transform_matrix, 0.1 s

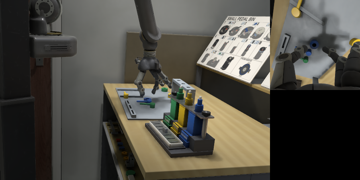R 529 -137 887, 5 0 -100, 100 -6 5, 50, tips 0 -37 176, 30 122 159, 0 36 178, -30 125 157. Base. Camera -450 -1146 1234, 64 73 -24, 76 -65 6
matrix: 0.062 0.997 0.055 0.529 0.998 -0.062 0.003 -0.137 0.006 0.054 -0.999 0.887; gripper: 0.050; thumb: 0.000 -0.037 0.176; index: 0.030 0.122 0.159; middle: 0.000 0.036 0.178; ring: -0.030 0.125 0.157
base: 0.000 0.000 0.000

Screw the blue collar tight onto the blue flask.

matrix: 0.062 0.997 0.055 0.528 0.998 -0.062 0.003 -0.138 0.006 0.055 -0.998 0.866; index: 0.030 0.126 0.156; middle: 0.000 0.035 0.178
